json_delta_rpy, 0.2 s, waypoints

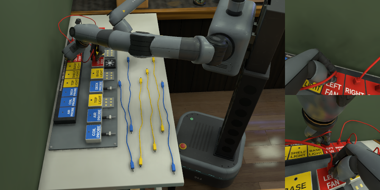R 653 181 54, 13 41 -90, 97 -26 3, 0, tips 16 44 122, 25 63 128, 6 44 121, -14 42 57. L 776 214 65, 34 -43 -84, -52 -83 21, 0, tips 12 -39 124, 24 -58 127, 6 -46 122, -14 -43 56. Base. Camera 31 1182 1040, 23 -63 -74, -94 -35 0

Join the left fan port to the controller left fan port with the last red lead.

{"right": {"position": {"x": 0.2, "y": -0.1, "z": -0.5}, "rotation": {"roll": -0.1, "pitch": 0.2, "yaw": 0.0}, "grip": 0.06, "thumb": {"thumb_x": 1.0, "thumb_y": -14.0, "thumb_z": 1.0}, "index": {"index_x": 0.0, "index_y": 1.0, "index_z": -3.0}, "middle": {"middle_x": 0.0, "middle_y": 20.0, "middle_z": 4.0}, "ring": {"ring_x": 0.0, "ring_y": -2.0, "ring_z": 9.0}}, "left": {"position": {"x": -0.1, "y": 0.2, "z": -0.3}, "rotation": {"roll": 0.0, "pitch": 0.2, "yaw": -0.1}, "thumb": {"thumb_x": 13.0, "thumb_y": -53.0, "thumb_z": -36.0}, "index": {"index_x": -3.0, "index_y": 36.8, "index_z": -19.0}, "middle": {"middle_x": 0.0, "middle_y": 19.1, "middle_z": -14.0}, "ring": {"ring_x": 0.0, "ring_y": 0.0, "ring_z": 0.1}}, "base": {"forward": 0.1, "left": 0.0, "turn_left": 0.0}}
